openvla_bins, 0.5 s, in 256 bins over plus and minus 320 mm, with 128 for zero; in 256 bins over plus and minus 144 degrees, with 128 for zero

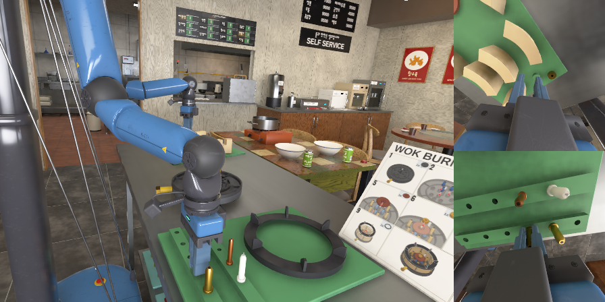R -56 224 521, -7 96 27, 45 27 -85, 13. L -193 -102 1298, -7 96 27, -23 25 -94, 23. Base. Camera 1226, 7 -96 -27

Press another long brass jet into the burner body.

128 120 127 128 128 128 0 128 128 128 128 128 128 61 128 128 128
